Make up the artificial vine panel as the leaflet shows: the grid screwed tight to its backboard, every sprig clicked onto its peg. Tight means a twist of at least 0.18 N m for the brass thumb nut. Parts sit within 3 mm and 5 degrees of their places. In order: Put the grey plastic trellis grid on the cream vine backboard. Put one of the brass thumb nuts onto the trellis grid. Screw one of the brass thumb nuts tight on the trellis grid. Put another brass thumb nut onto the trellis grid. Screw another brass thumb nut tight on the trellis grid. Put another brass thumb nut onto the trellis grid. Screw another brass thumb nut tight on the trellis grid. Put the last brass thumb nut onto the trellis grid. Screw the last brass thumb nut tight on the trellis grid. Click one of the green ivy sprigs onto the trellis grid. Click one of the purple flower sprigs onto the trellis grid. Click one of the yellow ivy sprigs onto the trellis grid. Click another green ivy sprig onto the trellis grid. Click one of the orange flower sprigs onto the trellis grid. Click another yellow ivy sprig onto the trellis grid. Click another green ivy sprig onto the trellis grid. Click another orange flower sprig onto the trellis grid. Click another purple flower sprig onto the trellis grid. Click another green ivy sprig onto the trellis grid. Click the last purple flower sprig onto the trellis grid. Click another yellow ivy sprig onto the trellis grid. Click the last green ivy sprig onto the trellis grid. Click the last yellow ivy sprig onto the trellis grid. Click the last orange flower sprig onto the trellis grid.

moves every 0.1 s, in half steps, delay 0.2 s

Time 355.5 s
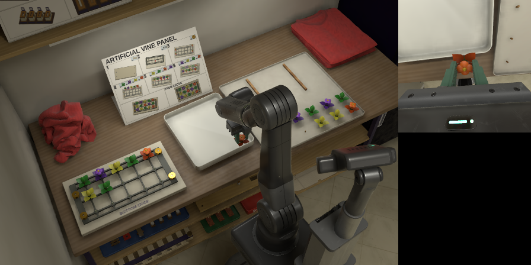C552 R518855518501600500589499545029e536733453

R395498466
R395498466
R393498465
R393496465
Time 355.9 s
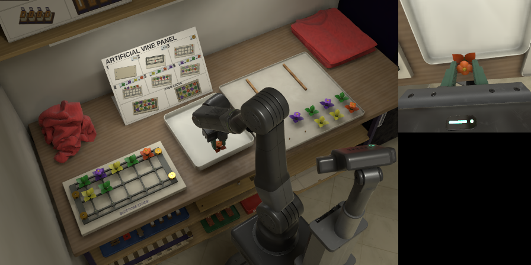C552 R496854510501600501589499545029e530733451

R395496466
R395496466
R395498466
R395498466
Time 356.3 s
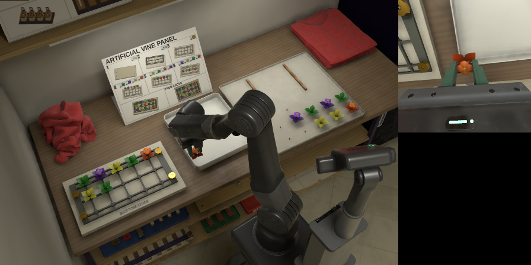C552 R473854503501600501589499545029e521735451

R395498466
R397496466
R397496466
R397496466
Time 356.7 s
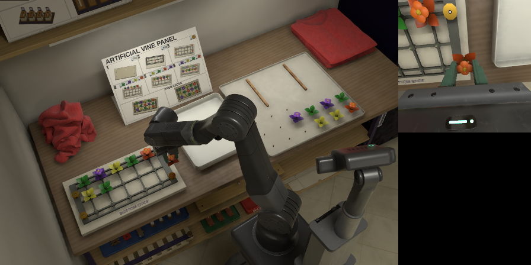C552 R451853495501600500589499545029e509739450

R397498465
R397496465
R399496465
R408500470
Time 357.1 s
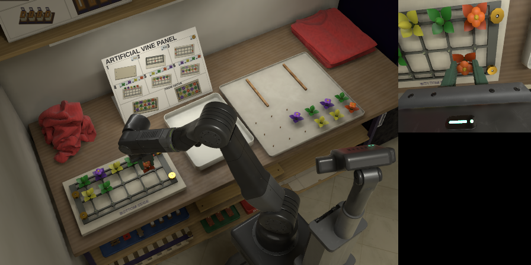C552 R428853488501600500589499545029e496745449

R424506474
R455514484
R482520492
R498512499
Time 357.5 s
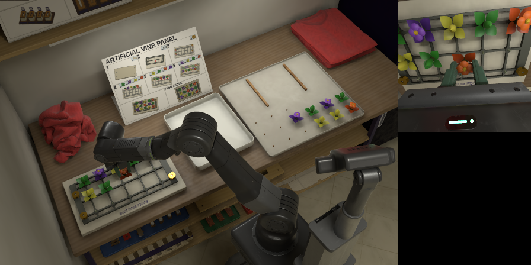C552 R408853482501600500589499545029e483753447

R502504501
hold
hold
hold
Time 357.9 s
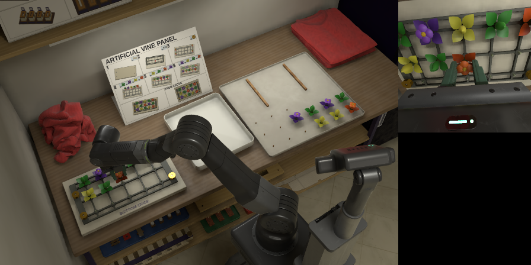C552 R405856481500600500589500545029e481755447

hold
R506496501
hold
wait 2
R503508497
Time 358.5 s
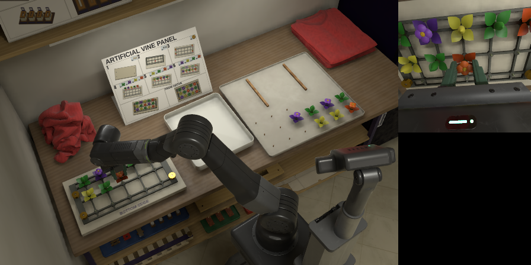C552 R406856481500600500589500545029e481754447

R505514494
R504518495
R503518497
R503520499
R503516499
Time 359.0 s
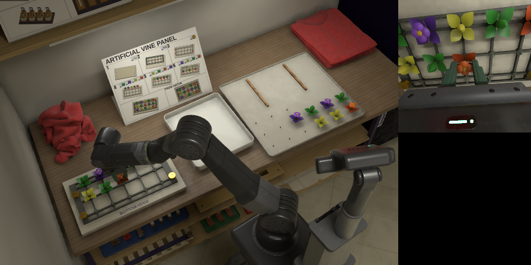C552 R406859480500600500589500545029e480755447

R503508499
hold
R503502499
R503498499
